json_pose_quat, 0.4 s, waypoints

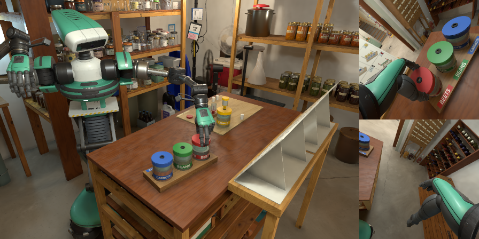R 373 -212 358, 0 0 -100, 100 0 0, 96, tips 15 -12 123, 21 106 124, 4 106 125, -13 107 122, -28 104 102. L 589 461 124, 1 0 -100, -99 11 -1, 78, tips 14 -3 126, 24 -96 127, 5 -95 125, -10 -43 56, -22 -42 51. Base. Camera 1440 76 686, -85 28 -45, 31 95 0
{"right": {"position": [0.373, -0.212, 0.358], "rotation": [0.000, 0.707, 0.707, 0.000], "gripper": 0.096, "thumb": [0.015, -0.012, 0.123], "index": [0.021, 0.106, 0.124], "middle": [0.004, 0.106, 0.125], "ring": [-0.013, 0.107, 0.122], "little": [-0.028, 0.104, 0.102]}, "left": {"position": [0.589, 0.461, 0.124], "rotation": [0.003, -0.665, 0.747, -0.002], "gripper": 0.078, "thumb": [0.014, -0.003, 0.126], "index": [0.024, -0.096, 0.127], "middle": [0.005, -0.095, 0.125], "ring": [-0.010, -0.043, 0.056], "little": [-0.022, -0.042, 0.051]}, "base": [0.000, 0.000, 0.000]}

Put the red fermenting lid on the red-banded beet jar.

{"right": {"position": [0.375, -0.211, 0.358], "rotation": [0.000, 0.707, 0.707, -0.001]}, "left": {"position": [0.592, 0.456, 0.114], "rotation": [0.001, -0.312, 0.950, 0.004], "gripper": 0.063, "thumb": [0.017, -0.051, 0.118], "index": [0.022, -0.074, 0.129], "middle": [0.006, -0.067, 0.121], "ring": [-0.011, -0.043, 0.056]}}
